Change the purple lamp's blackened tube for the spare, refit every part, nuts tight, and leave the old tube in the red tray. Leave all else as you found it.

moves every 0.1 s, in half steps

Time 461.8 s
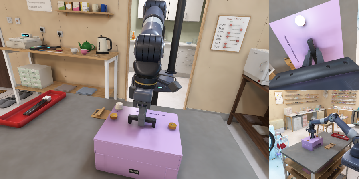C523 R512572350500600500482500402016e520487431

hold
R498486504497500501500
R498482504
R498482504500500500500
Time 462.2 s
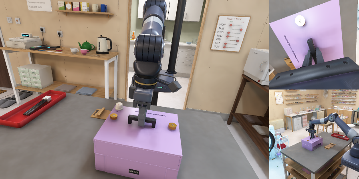C523 R512572350500600500482499402016e520486431

hold
hold
hold
R501498503500500500527
hold
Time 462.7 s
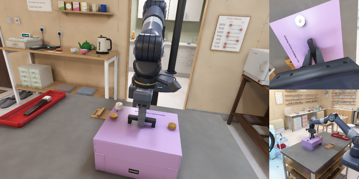C523 R512572351500600500482500402018e520487431

hold
hold
hold
hold
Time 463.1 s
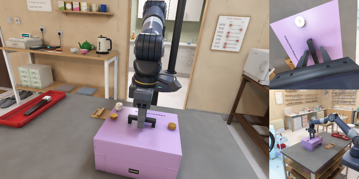C523 R512571350500600500482500402043e520487430

hold
hold
hold
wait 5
R499488502
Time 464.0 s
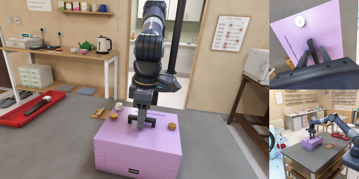C523 R512572351500600500482500402043e520487430

R498474499498500499508
R499454502
R500442509500500500500
R502436532
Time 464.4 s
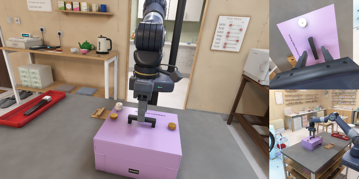C523 R512563351500600500482500402051e520484433

R505438556
R509440576
R509446583
R508450578
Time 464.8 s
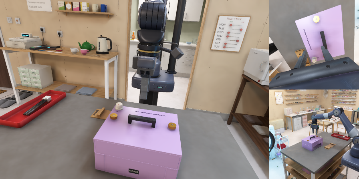C523 R513551365500600499482499402051e522468446

R505454565
R505462543
R503470524
R500484509
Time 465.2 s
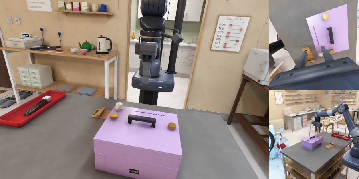C523 R514543375500600500482500402051e523461456

hold
R499498502
hold
hold
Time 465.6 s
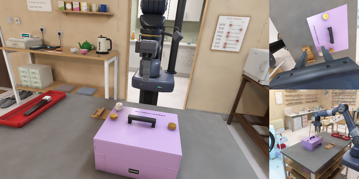C523 R514542375500600500482500402051e523461456

hold
hold
hold
hold
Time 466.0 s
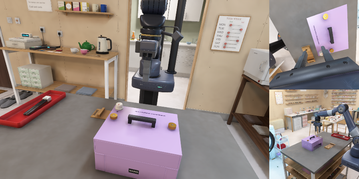C523 R514542375500600500482500402051e523461456

hold
hold
hold
hold
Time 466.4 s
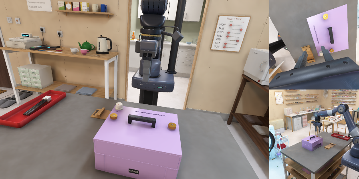C523 R514542375500600500482500402051e523461456

done
